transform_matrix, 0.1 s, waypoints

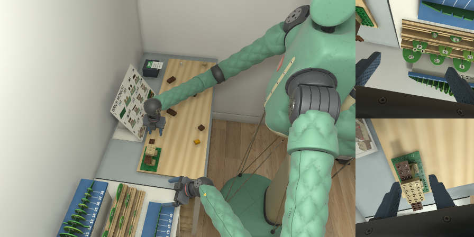R 687 74 955, 1 0 -100, -100 -4 -1, 48. L 533 393 950, 77 0 -64, 0 100 0, 110. Base. Camera 358 891 2112, 16 -62 -77, -97 -23 -1
right matrix: 0.040 -0.999 0.005 0.687 -0.999 -0.040 0.001 0.074 -0.001 -0.005 -1.000 0.955; gripper: 0.048
left matrix: -0.643 0.004 0.766 0.533 0.001 1.000 -0.004 0.393 -0.766 -0.002 -0.643 0.950; gripper: 0.110
base: 0.000 0.000 0.000

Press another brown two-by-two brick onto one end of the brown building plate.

right matrix: -0.009 -1.000 0.003 0.669 -1.000 0.009 0.002 -0.008 -0.002 -0.003 -1.000 0.950
left matrix: -0.636 0.001 0.772 0.534 0.002 1.000 -0.001 0.393 -0.772 0.001 -0.636 0.950
base: 0.000 0.001 0.000
